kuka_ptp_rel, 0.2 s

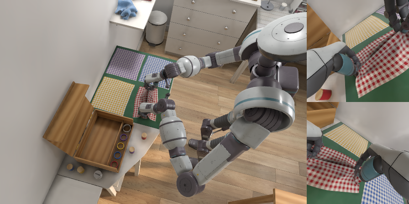R joints 36 28 -41 121 9 -88 46, 590 -64 71, 0 1 -100, 100 4 0, 0, tips 24 56 150, 30 73 153, 5 58 153. L joints 40 41 -54 121 9 -82 66, 565 118 20, 0 -1 -100, -100 -9 0, 0, tips 23 -67 148, 30 -79 153, 7 -58 150. Torso joints 521. Base. Camera 440 741 1328, 7 -49 -87, -95 -29 9

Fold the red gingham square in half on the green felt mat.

R: PTP_REL {A1 0.26, A2 -0.09, A3 0.12, A4 0.02, A5 0.21, A6 -0.28, A7 -0.12}
L: PTP_REL {A1 0.51, A2 0.11, A3 0.40, A4 0.46, A5 0.80, A6 -0.50, A7 -0.53}
